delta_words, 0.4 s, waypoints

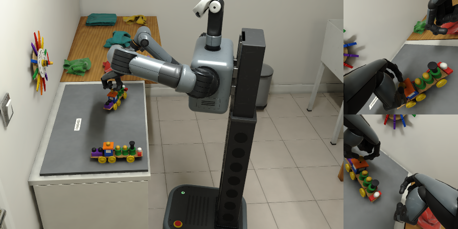R -228 937 1835, 0 100 1, -100 0 -4, 13, tips 17 26 108, 26 66 109, 6 44 75, -13 40 67. L -278 964 1651, 0 100 -1, 95 0 -32, 5, tips 17 -30 107, 25 -57 109, 6 -45 64, -13 -42 57. Base. Camera 1073, 1 55 83, 100 -3 0

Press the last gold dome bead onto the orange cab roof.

R right 0 tipaway 0 open 1t500500500i500500501m500500499r500500500 L down 11 away 1 tipaway 0 close 5t501494498i500505497m500500500r500501500 B500500500
